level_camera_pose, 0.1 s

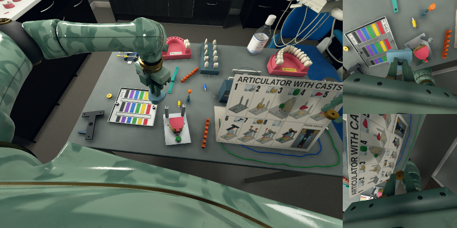R 390 282 167, 0 100 0, 42 0 -91, 23. L -60 410 334, -1 100 0, 78 1 -63, 14. Base. Head 15 60. Camera 592, 0 87 50, 100 0 0
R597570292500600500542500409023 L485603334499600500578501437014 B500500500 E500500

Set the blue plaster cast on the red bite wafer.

R597570292500600500542500409015 L492602328499600499587501451009
